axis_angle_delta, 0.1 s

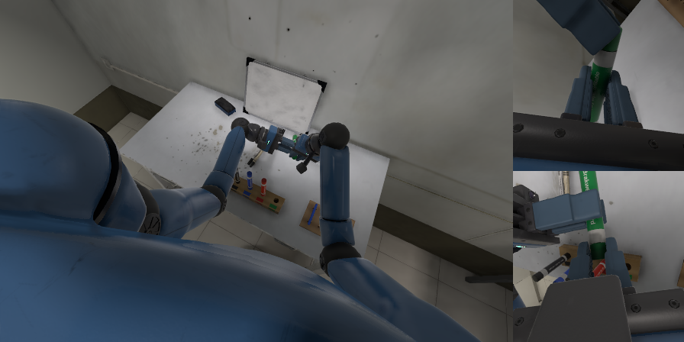R 534 62 968, 20 39 -90, 8 -92 -38, 19. L 579 78 940, 13 -96 -26, -40 18 -90, 19. Base. Camera 91 26 1603, 45 19 -87, 40 -92 0

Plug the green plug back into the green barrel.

right position: 0.6 0.2 -0.2; rotation: 0.28 -0.64 -0.72 0.7; gripper: 0.0
left position: -0.7 -0.2 0.2; rotation: -0.39 0.21 -0.90 0.4; gripper: 0.0
